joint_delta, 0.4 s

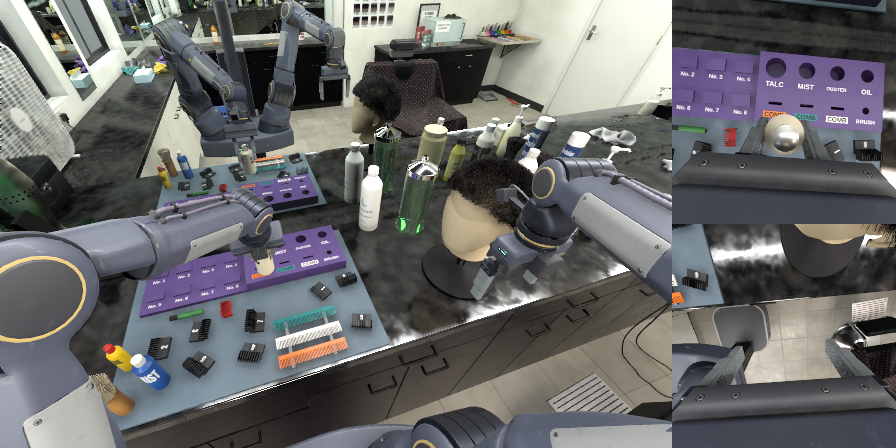R joints 2 -15 -21 107 -24 80 -21, 261 -420 244, 0 0 -100, 0 -100 0, 110. L joints -32 39 -5 88 -38 46 50, 558 14 156, 42 0 -91, 1 -100 0, 43. Torso joints 582. Base. Camera 52 -26 682, 71 -22 -67, -29 -96 0

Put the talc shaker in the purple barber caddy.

R500499500500500500500500 L581600531257549591355496 B500500500
